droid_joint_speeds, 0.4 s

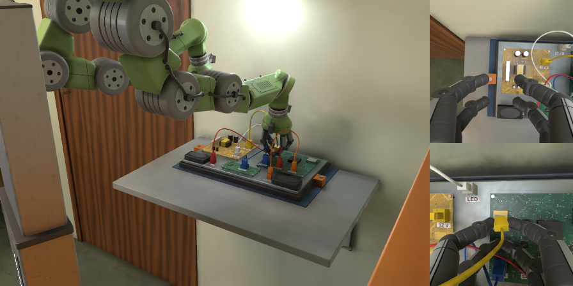R joints -19 29 39 21 35 -88 108, 653 34 70, 18 22 -96, 43 -89 -12, 14, tips 19 -15 146, 18 15 146, -18 5 147, -18 -6 147. L joints 3 -32 97 51 36 -123 152, 517 248 212, 26 13 -96, 41 -91 -1, 35, tips 19 25 147, 18 -25 147, -18 -25 146, -18 25 147. Torso joints 833. Base. Camera -212 -920 618, 51 77 -38, 84 -55 0

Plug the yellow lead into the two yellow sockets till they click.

[-0.20, 0.42, -0.32, -0.23, -0.46, -0.06, 0.36, 1.00, 0.000, 0.000, 0.000, 0.000, 0.000, 0.000, 0.000, 0.000, 0.000, 0.000, 0.000, 0.000, 0.00, 0.00, 0.00, 0.00, 0.00, 0.00, 0.00, 0.72, 0.000, 0.000, 0.000, 0.000, 0.000, 0.000, 0.000, 0.000, 0.000, 0.000, 0.000, 0.000, 0.000, 0.000, 0.000, 0.000]
